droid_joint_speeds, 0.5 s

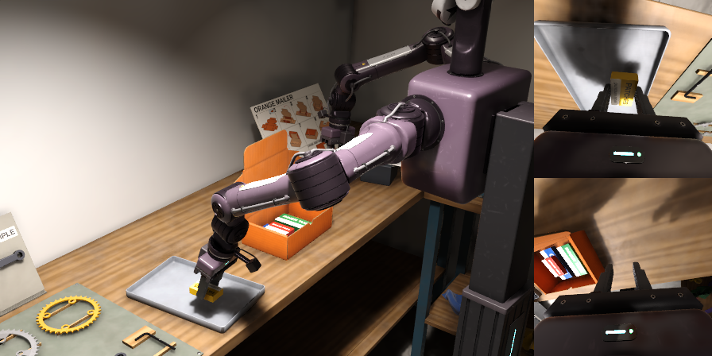R joints 105 32 -121 87 -62 19 -27, 535 -150 1006, -2 14 -99, -10 -99 -14, 35. L joints 91 99 -120 106 -42 -13 -77, 386 510 914, 33 7 -94, -21 98 0, 41. Torso joints 829. Base. Camera -602 1311 1770, 64 -65 -41, -71 -70 1

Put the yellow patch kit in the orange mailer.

[0.00, 0.00, 0.00, 0.00, 0.00, 0.00, 0.00, 0.68, -0.01, -0.43, 0.21, 0.38, -0.34, -0.32, 0.74, 0.67, 0.000, 0.000, 0.000, 0.000]
